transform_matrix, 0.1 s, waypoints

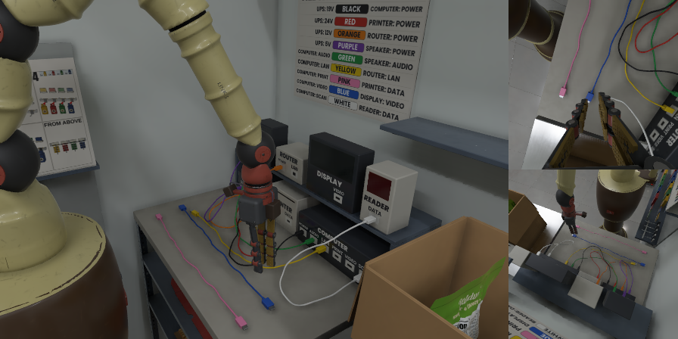R 494 -155 113, 3 -6 -100, 91 42 0, 23. Base. Camera 85 -756 660, 50 77 -40, 84 -54 0
matrix: -0.416 0.909 0.032 0.494 0.907 0.417 -0.062 -0.155 -0.070 0.003 -0.998 0.113; gripper: 0.023
base: 0.000 0.000 0.000

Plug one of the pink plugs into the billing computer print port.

matrix: -0.281 0.960 0.014 0.470 0.957 0.282 -0.072 -0.164 -0.073 -0.007 -0.997 0.105
